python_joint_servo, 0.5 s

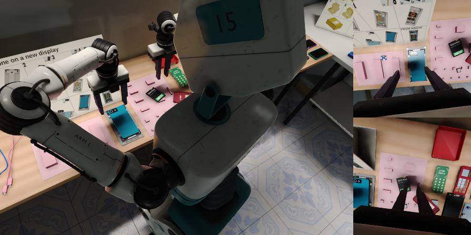R joints 111 42 -103 105 -74 88 -107, 439 -178 931, 0 0 -100, -20 -98 0, 30. L joints 127 26 -117 105 -59 75 -121, 414 99 950, 0 0 -100, -14 -99 0, 85. Torso joints 288. Base. Camera -91 364 1665, 35 -47 -81, -69 -71 12
right.servo_j([1.945, 0.724, -1.795, 1.838, -1.294, 1.530, -1.861])
right.gripper.move(0.030)
left.servo_j([2.219, 0.450, -2.042, 1.834, -1.037, 1.306, -2.116])
left.gripper.move(0.085)
torso.move(0.288)
base.move(0.000, 0.000, 0.000)

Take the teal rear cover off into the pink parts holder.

right.servo_j([1.935, 0.728, -1.803, 1.842, -1.310, 1.517, -1.859])
left.servo_j([2.089, 0.365, -2.110, 1.906, -1.180, 1.126, -2.035])
